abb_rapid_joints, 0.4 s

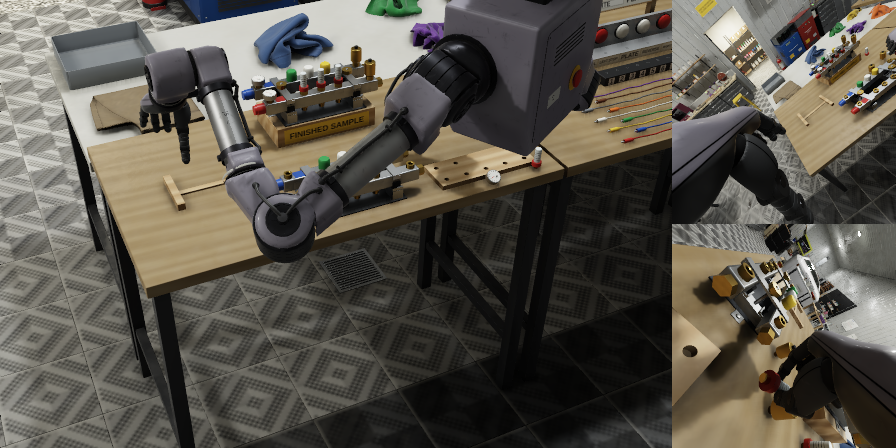R joints -8 35 89 72 -42 -81, 449 -421 62, 39 -12 -91, 57 81 14, 1, tips 12 35 124, 21 59 125, 5 44 64, -12 42 57, -27 39 52. L joints 23 63 119 80 -86 -3, 480 400 458, 0 0 -100, -82 57 0, 96, tips 15 12 123, 26 -105 124, 5 -106 125, -16 -106 122, -40 -102 103. Torso joints 704. Base. Camera -564 1357 1335, 46 -64 -61, -82 -58 -1
T_ROB_R: MoveAbsJ [-8.1,34.8,88.7,71.8,-42.1,-81.3], vmax, fine, tool0;
T_ROB_R: g_MoveTo 1.2;
T_ROB_R: Set_thumb [12.3,35.0,123.6];
T_ROB_R: Set_index [21.5,58.5,125.0];
T_ROB_R: Set_middle [5.0,43.9,63.8];
T_ROB_R: Set_ring [-11.6,41.6,56.6];
T_ROB_R: Set_little [-27.4,38.8,51.9];
T_ROB_L: MoveAbsJ [23.0,62.7,118.8,80.2,-86.1,-3.4], vmax, fine, tool0;
T_ROB_L: g_MoveTo 96.0;
T_ROB_L: Set_thumb [15.0,12.0,123.1];
T_ROB_L: Set_index [25.9,-105.4,124.4];
T_ROB_L: Set_middle [5.0,-106.2,125.3];
T_ROB_L: Set_ring [-16.1,-106.3,121.7];
T_ROB_L: Set_little [-39.7,-102.0,103.2];
Set_torso [703.5];
Set_base [0.0,0.0,0.0];

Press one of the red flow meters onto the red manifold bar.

T_ROB_R: MoveAbsJ [-14.0,27.3,94.9,32.5,-31.1,-37.5], vmax, fine, tool0;
T_ROB_R: g_MoveTo 0.0;
T_ROB_R: Set_thumb [21.0,62.4,112.3];
T_ROB_R: Set_index [19.5,32.8,112.1];
T_ROB_R: Set_middle [5.0,44.9,63.1];
T_ROB_R: Set_ring [-11.6,42.2,55.9];
T_ROB_R: Set_little [-27.4,39.7,51.0];
T_ROB_L: MoveAbsJ [23.0,62.6,118.8,80.1,-86.2,-3.4], vmax, fine, tool0;
T_ROB_L: Set_thumb [15.0,11.9,123.1];
Set_base [-0.1,-0.1,0.0];
